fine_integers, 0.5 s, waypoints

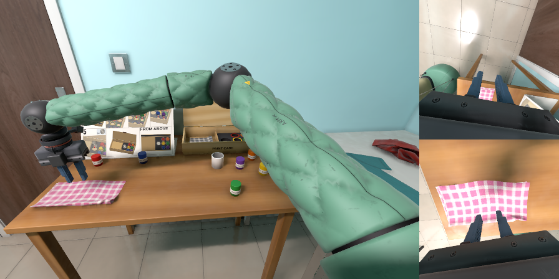R 683 292 879, 3 -4 -100, -1 -100 4, 31. L 741 564 963, 0 1 -100, 98 -19 0, 29. Base. Camera 150 -15 1245, 86 -22 -45, -24 -97 1
68319,29238,87914,30993,-181,518,3137,74087,56391,96251,-24209,-19921,-32,2855,0,0,0

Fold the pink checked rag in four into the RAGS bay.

69485,30404,88384,31306,-3037,-14,3137,74091,56386,96259,-24219,-19935,-56,2855,-4,-5,2
